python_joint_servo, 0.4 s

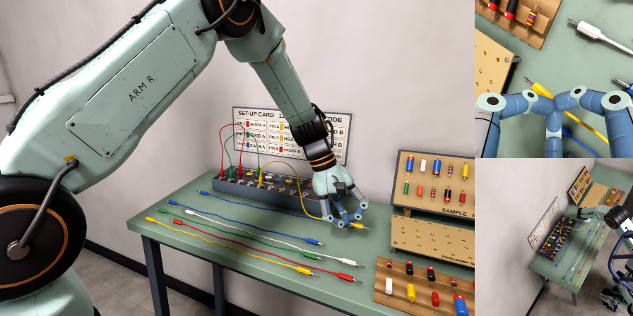R joints 7 36 92 -39 42 -74, 531 -181 51, 6 -45 -89, -11 88 -46, 0, tips 0 -7 130, 10 3 133, -6 3 133. Torso joints 231. Base. Camera -66 -344 428, 71 61 -34, 64 -76 -3
arm.servo_j([0.125, 0.633, 1.611, -0.688, 0.726, -1.299])
arm.gripper.move(0.000)
arm.move_thumb(0.000, -0.007, 0.130)
arm.move_index(0.010, 0.003, 0.133)
arm.move_middle(-0.006, 0.003, 0.133)
torso.move(0.231)
base.move(0.000, 0.000, 0.000)

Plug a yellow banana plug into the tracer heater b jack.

arm.servo_j([0.104, 0.444, 1.704, -0.242, 0.721, -1.453])
arm.move_thumb(0.000, -0.001, 0.126)
arm.move_index(-0.005, -0.002, 0.122)
arm.move_middle(0.009, -0.005, 0.121)
